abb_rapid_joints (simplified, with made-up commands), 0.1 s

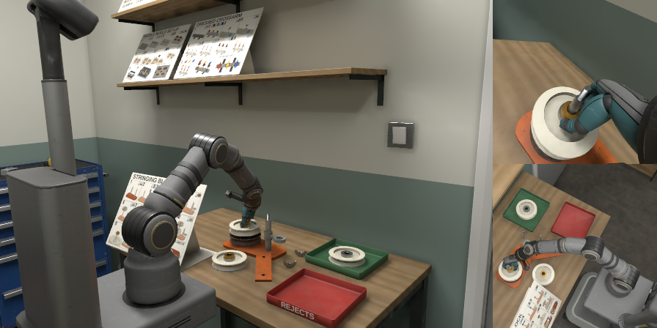R joints -1 44 14 86 42 20 -41, 595 198 89, -10 33 -94, 94 33 2, 20, tips 13 16 104, 12 59 105, 5 37 56. Torso joints 558. Base. Camera -412 -765 574, 71 68 -18, 68 -73 -2
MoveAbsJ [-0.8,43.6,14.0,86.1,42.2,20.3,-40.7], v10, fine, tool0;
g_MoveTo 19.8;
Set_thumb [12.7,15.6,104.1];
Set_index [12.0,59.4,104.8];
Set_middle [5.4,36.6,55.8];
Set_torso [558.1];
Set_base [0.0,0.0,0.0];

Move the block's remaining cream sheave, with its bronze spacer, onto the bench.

MoveAbsJ [-1.2,42.5,13.3,86.1,41.8,21.2,-39.7], v60, fine, tool0;
g_MoveTo 5.0;
Set_thumb [14.0,33.7,100.0];
Set_index [15.3,39.3,98.7];
Set_middle [5.4,36.6,54.2];
Set_base [0.1,-0.1,0.0];
